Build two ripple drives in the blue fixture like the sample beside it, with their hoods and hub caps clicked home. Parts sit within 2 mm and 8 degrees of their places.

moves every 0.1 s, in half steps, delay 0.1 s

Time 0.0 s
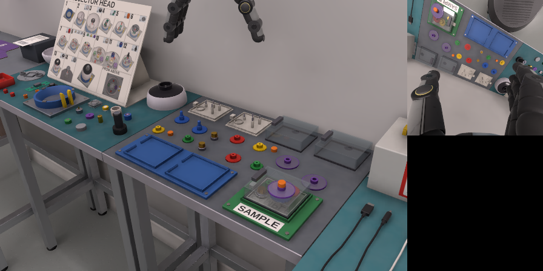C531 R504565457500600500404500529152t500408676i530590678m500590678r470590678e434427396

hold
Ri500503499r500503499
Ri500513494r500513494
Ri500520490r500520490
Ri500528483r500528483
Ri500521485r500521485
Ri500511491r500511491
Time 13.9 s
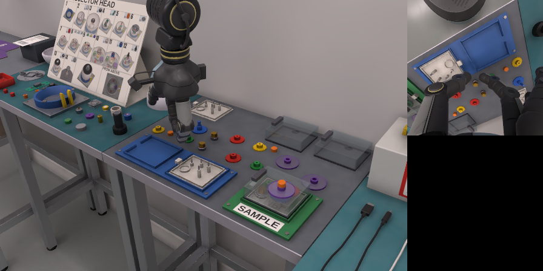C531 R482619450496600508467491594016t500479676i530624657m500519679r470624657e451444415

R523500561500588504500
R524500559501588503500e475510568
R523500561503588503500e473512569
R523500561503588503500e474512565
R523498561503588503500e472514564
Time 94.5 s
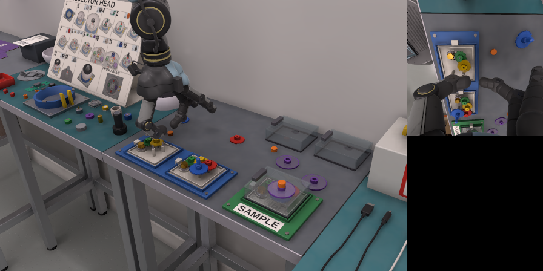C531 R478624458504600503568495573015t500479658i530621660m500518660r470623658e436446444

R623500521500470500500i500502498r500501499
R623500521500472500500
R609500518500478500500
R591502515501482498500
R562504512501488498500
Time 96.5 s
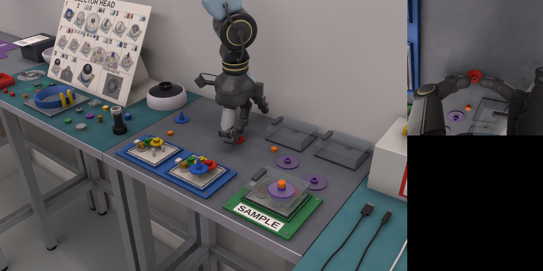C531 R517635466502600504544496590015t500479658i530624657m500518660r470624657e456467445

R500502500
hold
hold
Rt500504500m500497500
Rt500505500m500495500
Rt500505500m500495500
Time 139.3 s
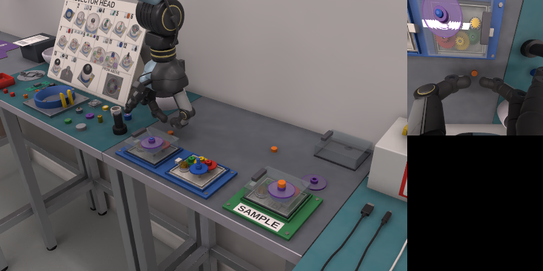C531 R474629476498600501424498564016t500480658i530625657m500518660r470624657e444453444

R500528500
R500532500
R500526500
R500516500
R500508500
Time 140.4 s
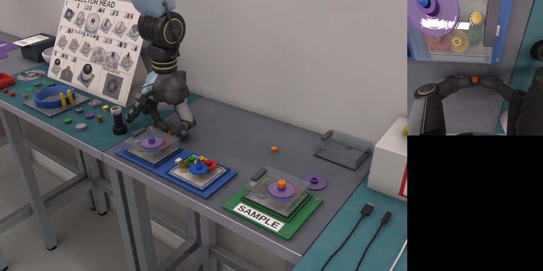C531 R474637476498600501424498564012t500481658i530625657m500517660r470624657e447459447

Rt500504500m500495500
Rt500500499m500497498
Rt500501498i500498502m500495497r500496503
Rt500503498i500496503m500494497r500494505
Ri500495504r500493506
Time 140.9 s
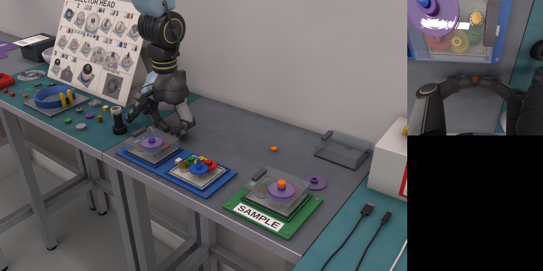C531 R474636476498600501424498564008t500483658i530624658m500514660r470622659e447458447

Rt500504498i500495504m500494497r500494505
Rt500505498i500492506m500493497r500493505
Rt500505497i500492506m500492496
R500498500t500506497i500493505m500491496r500495504
R500490500i500494504r500494504
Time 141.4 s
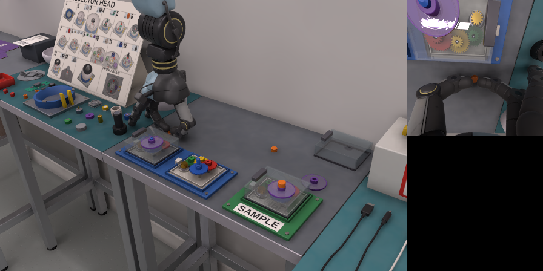C531 R474636476498600501424498564007t500483658i530613666m500514660r470613666e447458447

R498476499t500507496i500494504m500490495
R498454495i500494503m500489494r500497502
R497438486t500508496i500495503m500488494r500496502
R493430469i500495503m500487493r500496502
R486434449
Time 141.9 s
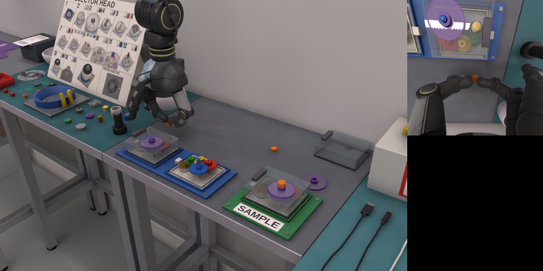C531 R474626474499600502424498564007t500483658i530605671m500513660r470606671e444452443

R477454424t500509494i500495502m500486492r500495503
R472474407t500510494i500495502m500485492r500495503
R474492410t500511494i500495502m500484491r500494503
R477498422
R484500444i500497502r500497501
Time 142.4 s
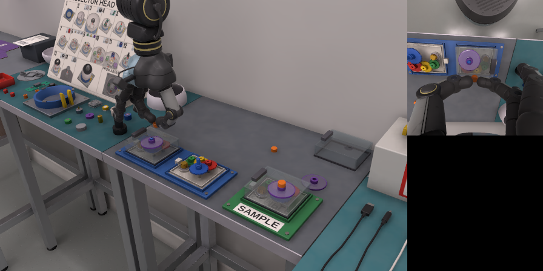C531 R468618455499600502424498564007t500483658i530598674m500513660r470598675e440440429

R490500461r500497501
R497500481
hold
hold
R499500502
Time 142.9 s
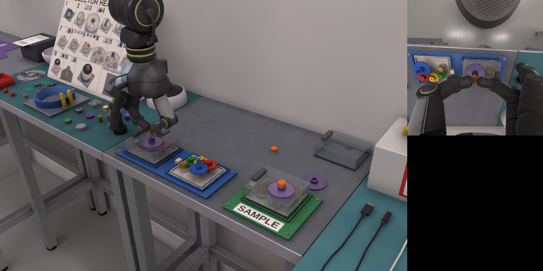C531 R466618448498600502424498564007t500483659i530596676m500513660r470595676e441438424

hold
hold
R500508500
R500516500
R500518500
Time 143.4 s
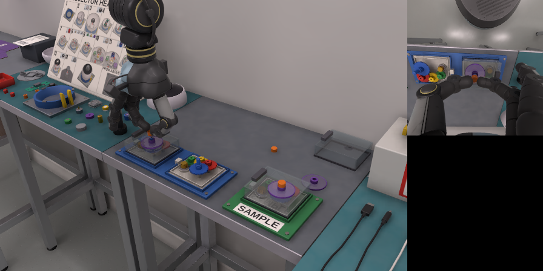C531 R466618448498600501424498564007t500483659i530596676m500513660r470595676e441439424

R500514500
R500508500
hold
hold
R500502500t500513492m500481489r500501500
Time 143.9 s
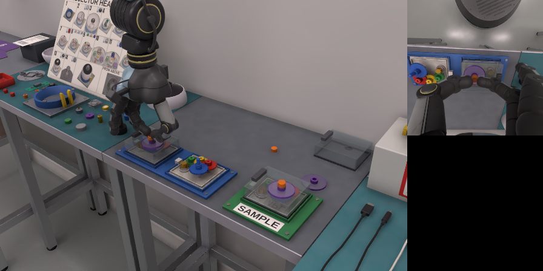C531 R466621448498600501424498564007t500483659i530596676m500513660r470595676e443441426

R500504500t500518487i500502499m500472481r500503499
R500506500t500519487
R500508500m500471480
R500510500t500520487
R500512500t500520486m500470479
R498514499
R498516499t500521486m500468478r500499500
R498518499i500499500m500467477
hold
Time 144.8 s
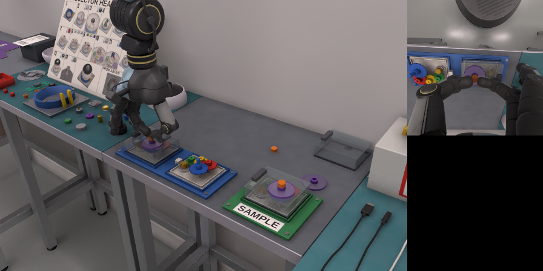C531 R466622448499600502424498564007t500484658i530597675m500514660r470597675e443441426

Ri500498501m500467476r500499501
hold
hold
R497512501t500511494m500481490
R497506501t500501500i500501499m500499500r500501499
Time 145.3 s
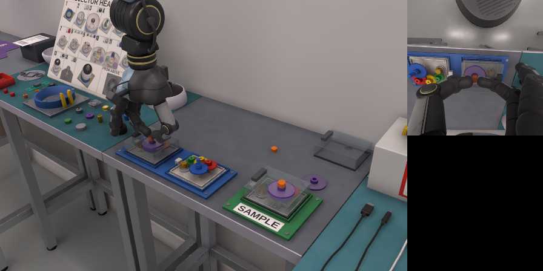C531 R466622448499600502424498564007t500484658i530595676m500514660r470596676e443442426

R498502499t500499500m500500501r500501499
R500498500m500501500
R500496500t500498500m500501500
Rt500498500m500502500
Rt500497500i500513494m500504500r500513493
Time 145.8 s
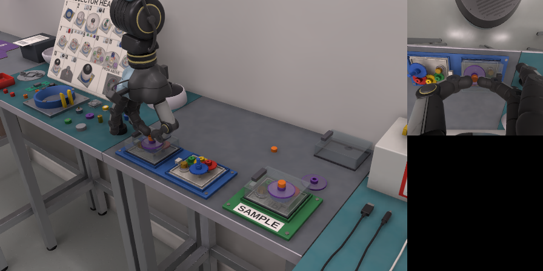C531 R466621448498600501424498564009t500482658i530596675m500514660r470596675e443441426

Ri500517491r500517490
Ri500519488r500516490
Ri500515489r500514490
Ri500512491r500511492
Ri500508494r500508494
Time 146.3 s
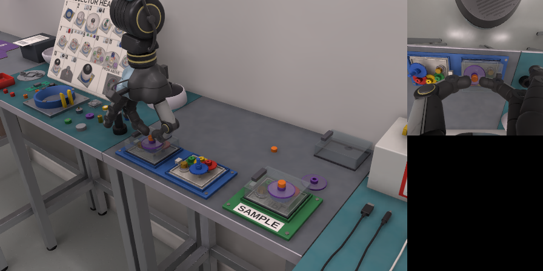C531 R466621448498600501424498564015t500480658i530619662m500518660r470617663e443441426

Rr500505496
Ri500501499r500503497
Ri500501499
hold
Ri500502498
R499494502t500497500m500503500
R500484500500502500500t500493500m500507500
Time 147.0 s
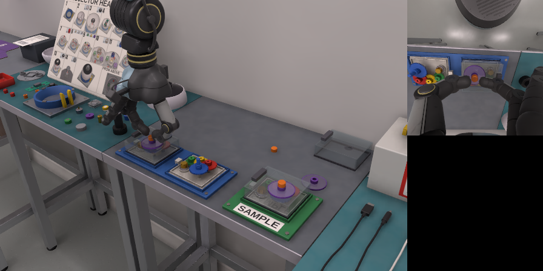C531 R466621448498600501424498564015t500480658i530623659m500518660r470624657e443441426

R507474499502510501500t500490500m500510500
R519466495502522501500t500488501i500503497m500511500
R540466490501538503500t500488501m500511501
R562472486503552503500t500488506m500511506
R576482481506564502500t500488511m500511511e516502470
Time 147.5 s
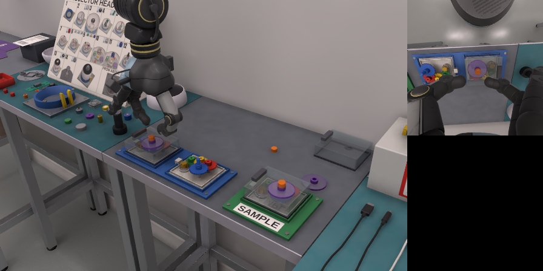C531 R470615447498600503434497575040t500468659i530623659m500531661r470624657e440437421

R582492477506570502500t500489514m500511514e522508477
R581496481506574502500t500490512m500511511e524512484
R581500481506578500500t500490507m500510506e522514487
R578500482507580499500t500490503m500510502e518514492
R574500482507580499500t500489501m500510501e516512498
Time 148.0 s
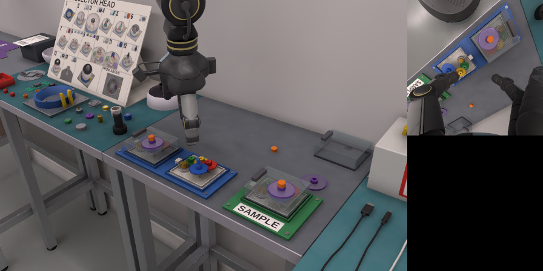C531 R490612442499600508490492599076t500450675i530622659m500549677r470624657e445439415

R571500483508578497500t500489500m500511501e513512505
R571500483508580497500t500488499m500512500
R569500482506580496500
R569500484505582493500
R568500486505582493500t500497500
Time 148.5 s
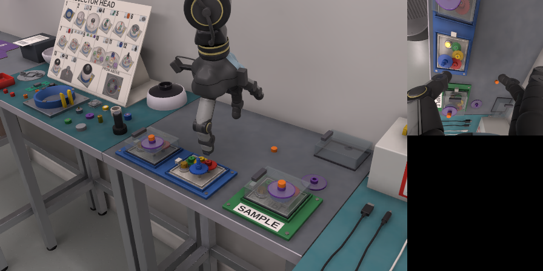C531 R508612438508599512557485581108t500434676i530622659m500565678r470624657e448442417

R566500485505580493500
R568500486503580493500
R566502485501582492500
R569500489499582491500
R568500486499582491500
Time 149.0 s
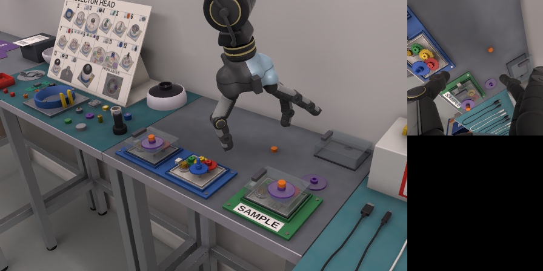C531 R526613434520598505595479522113t500431676i530622659m500567678r470624657e448448432

R570500487499580493500e479576623
R570502487497578492500
R569502489494574493500
R570500487494574493500
R570500487494572493500
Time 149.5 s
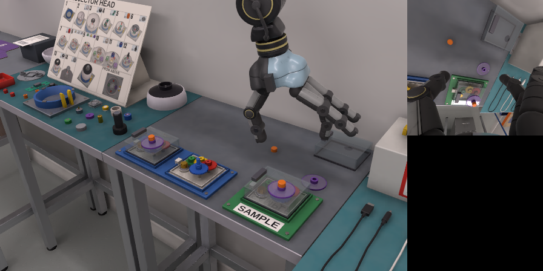C531 R544612430523597488585474455113t500431676i530622659m500567678r470624657e444468460

R572502486494570493500
R575502485495570496500
R582502483495570496500
R585502480495568496500
R578502484494558498500
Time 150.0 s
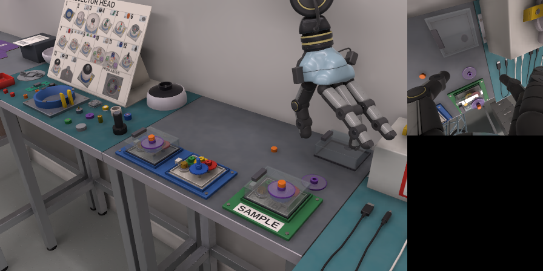C531 R563612426514595472542469415113t500431676i530622659m500567678r470624657e451497471

R566500485496548499500
R548500489499532497500
R532500491499520497500e530534473
R515500495e515522489
hold
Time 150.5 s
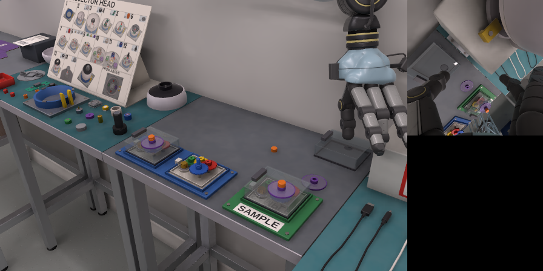C531 R577613422503594466507466406113t500431676i530622659m500567678r470624657e465515462

hold
hold
R500498500500500500500
hold
hold
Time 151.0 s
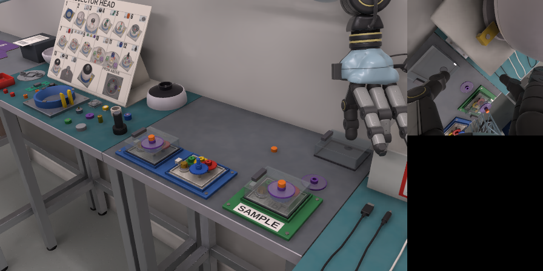C531 R578613422503594466506465406113t500431676i530622659m500567678r470624657e465516462

R500510500
R500520500499502502500
R500528500
R500530500
R497524501
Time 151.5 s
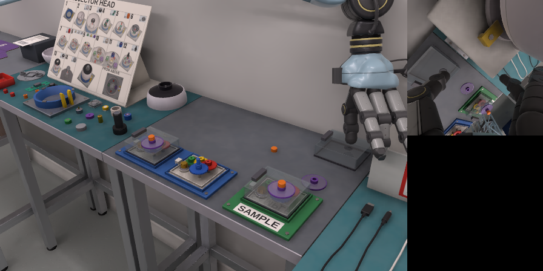C531 R578616422501594465505465406113t500431676i530622659m500567678r470624657e466518461

R497518501
R488508502
R477504504
R467502506
R465502507499500502500
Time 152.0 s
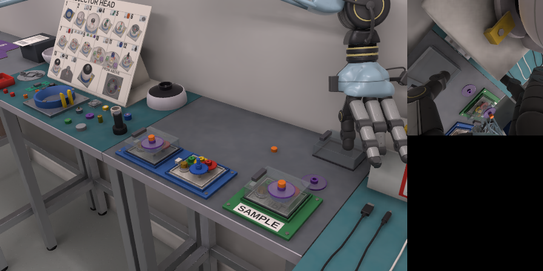C531 R576619422502594466505466406112t500432676i530622659m500567678r470624657e465519462

R464502505
R463502507t500498500
R461502506
R463502507e471494529
R463502507t500497500
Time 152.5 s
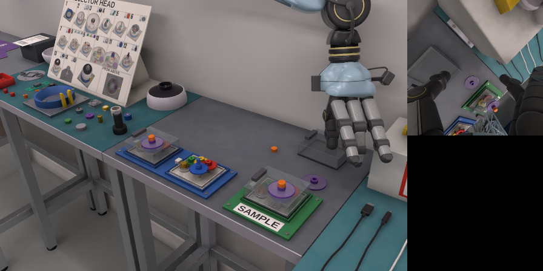C531 R567620424502594466505466406111t500432676i530622659m500567678r470624657e459514468

R463502507
R465502506t500497500
R470500505t500497500
R480494503
R491484501
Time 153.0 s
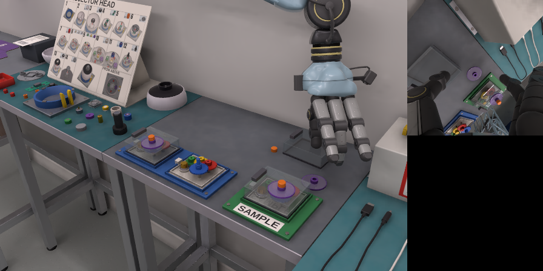C531 R560619426502594466505466406112t500431676i530622659m500567678r470624657e453511474

R498478499
R500476500t500501500
hold
R500494500
hold
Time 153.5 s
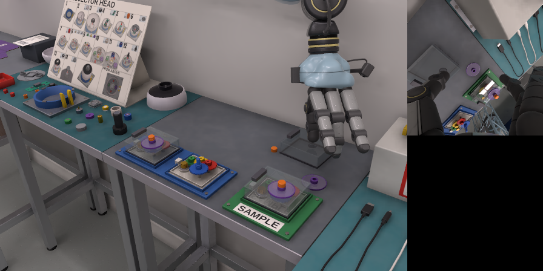C531 R558615426501594466505466406114t500430676i530622659m500567678r470624657e452508474

hold
hold
R499500508503494499500
R498500516505488498500
R495498528510476497500
R496498537516464498500
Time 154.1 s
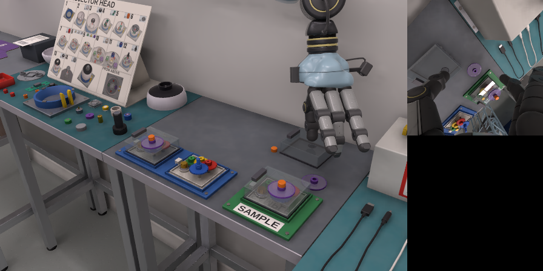C531 R558615427503594467509467406114t500430676i530622659m500567678r470624657e451507475

R494498547522450498500e489428485
R494498552526440500500
R493500555529436503500
R496504554528438505500
R497514544523448507500
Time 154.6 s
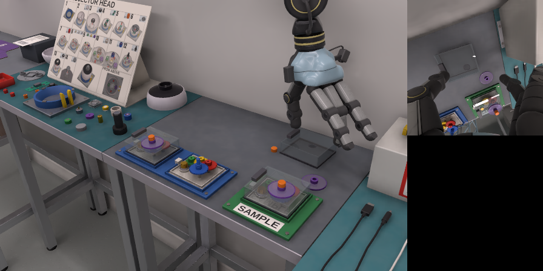C531 R557616440513599489549484414114t500430676i530622659m500567678r470624657e450490469

R499522536519460507500
R498524521513474505500
R499520508
R499512502504496501500
hold
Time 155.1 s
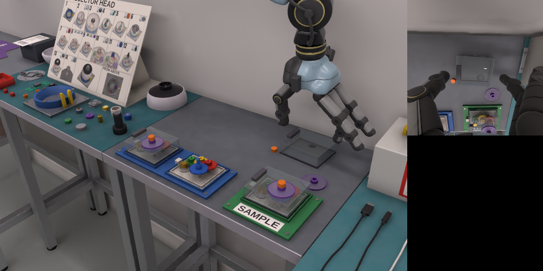C531 R557620448509599506574497433114t500430676i530622659m500567678r470624657e457484458

hold
R499500497
hold
hold
R501508498501504498500
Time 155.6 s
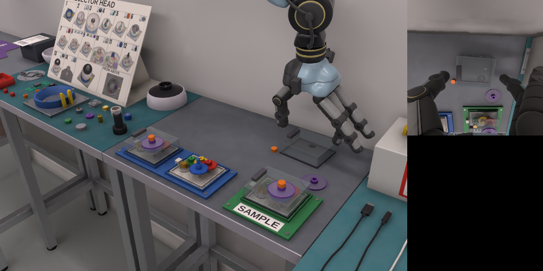C531 R556621448509599507574498433114t500430676i530622659m500567678r470624657e458484458

R501518498501506498500e502514505
R499532497e509524506
R501540498500502500500e511528504
R500534500
R500524500
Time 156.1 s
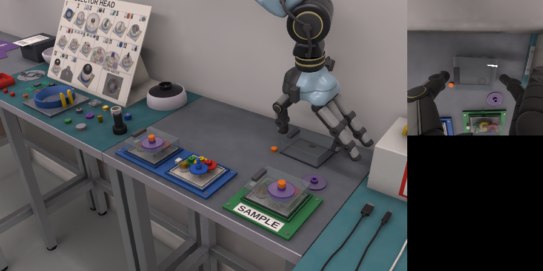C531 R556626447509599507573498431114t500430676i530622659m500567678r470624657e459488458

hold
hold
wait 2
R500500500t500502500i500502498m500498500
Rt500505500m500494500
hold
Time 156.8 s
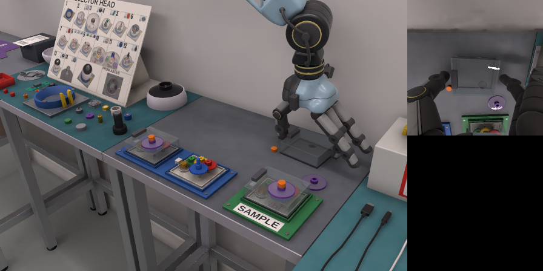C531 R557630447510599507572498431113t500430676i530622659m500567678r470624657e460490458

Rt500504500i500503497m500494500
Rm500494500
Rt500502500m500494500
Rt500503500m500494500
Rt500504500m500494500
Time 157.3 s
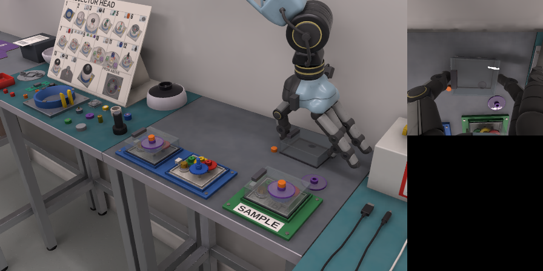C531 R557630447509599507572498431100t500435676i530621660m500558678r470624657e460490458

Rt500501500m500498500
Rt500508501i500502498m500487500r500498502
Rt500516500i500498501m500475498r500496504
Rt500522499i500494504m500468495r500492506
Ri500493505r500492506
Rt500524499i500496503m500467495r500492506
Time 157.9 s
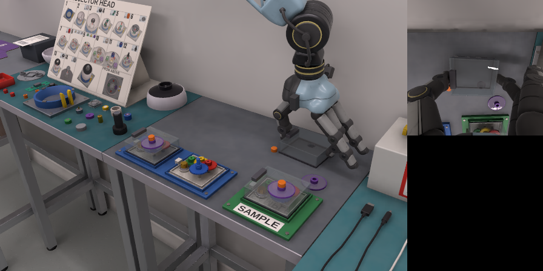C531 R557630447509599507572498431094t500437676i530613667m500554678r470618662e460490458

Ri500499501r500492505
Ri500501500r500492505
Rr500492505
Rr500493504
R500494500i500497502r500493504
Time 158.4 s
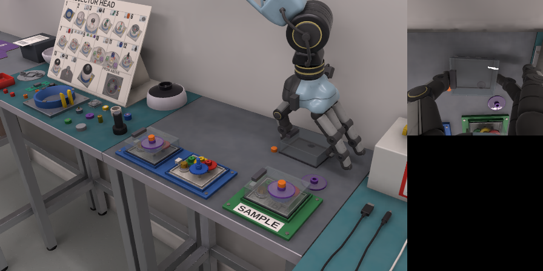C531 R557630447509599507572498431094t500437676i530608670m500554678r470608669e460490458

R500482500i500496502r500494504
R496460500
R488436497i500498501r500494503
R471422493500498500500i500496502r500494503
R448422484
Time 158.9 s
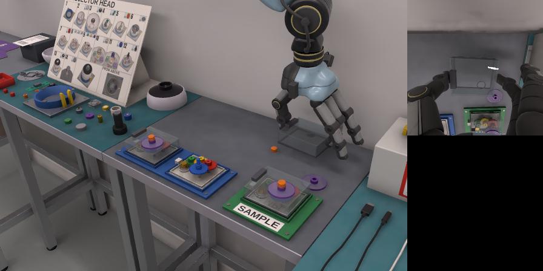C531 R555621447510599507572498431094t500437676i530604672m500554678r470598674e457485458

R421440477499498502500e445422502
R399464473499498502500i500496502e442426500
R383486469e443430497
R380496465499496502500
R378498466
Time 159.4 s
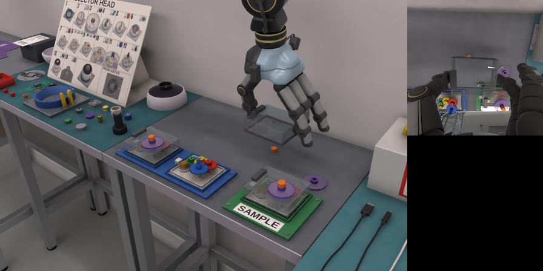C531 R535610441510599507574498432093t500438676i530599675m500554678r470595676e444465457

R378500466
R380500467497498501500
R384500467497496501500e459448477
R397502472i500498500
R416504477
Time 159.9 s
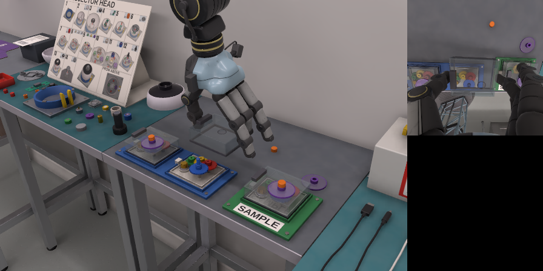C531 R502610432510599507576497435094t500437676i530598675m500554678r470595676e433448450

R444506484i500498501
R471510491
R488512497
hold
R498502499499500502500
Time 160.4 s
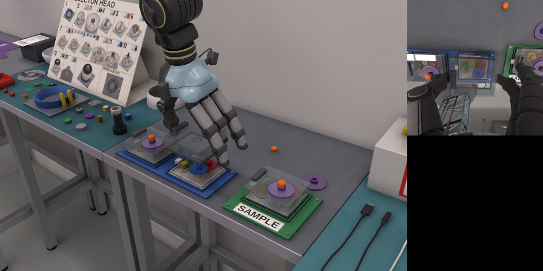C531 R492612430509599506576497435094t500437676i530595676m500554678r470595676e430443446

hold
hold
R501506498504500501500
R500514496506500500500
R500524494506500500500
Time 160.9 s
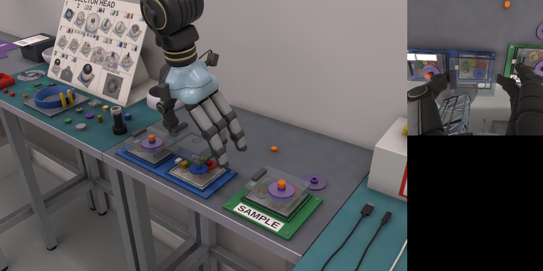C531 R492613429508599508576499435094t500437676i530595676m500554678r470595676e431444446

R500530496506500500500
R498538499
R501542498
R500536500
R499526502
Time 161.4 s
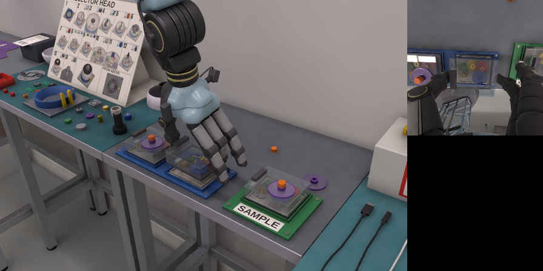C531 R492621429508599511576501435094t500437676i530595676m500554678r470595676e440448442

R500516500
R500514500
R501508503
R500502506
R500500506498500499500
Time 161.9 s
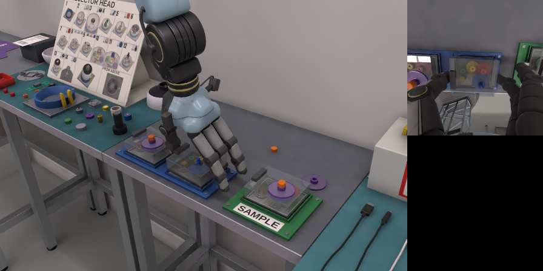C531 R492626429508599511576501435094t500437676i530595676m500554678r470595676e444451442

R500504504496500499500
R499506502494500498500
R499504502494500500500
R500504500
hold
